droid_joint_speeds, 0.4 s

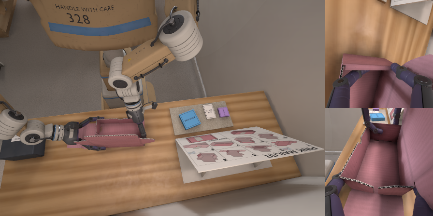R joints 59 34 -84 74 -39 24 127, 418 -81 40, 1 82 -57, 100 -1 0, 117, tips 0 -70 146, 0 64 148. L joints 96 -6 -124 92 -66 -21 21, 440 95 61, 46 11 -88, 86 18 47, 40, tips 0 32 146, 0 -24 146. Torso joints 562. Base. Camera 618 104 754, -37 13 -92, 16 98 7

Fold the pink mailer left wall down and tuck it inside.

[-0.01, -0.01, -0.01, -0.03, 0.01, 0.01, -0.02, 0.07, 0.000, -0.008, -0.003, 0.000, 0.011, -0.004, -0.06, 0.02, 0.04, -0.03, -0.02, -0.04, -0.08, 0.80, 0.000, 0.000, 0.000, 0.000, 0.000, 0.000, 0.007, 0.000, 0.000, 0.000]
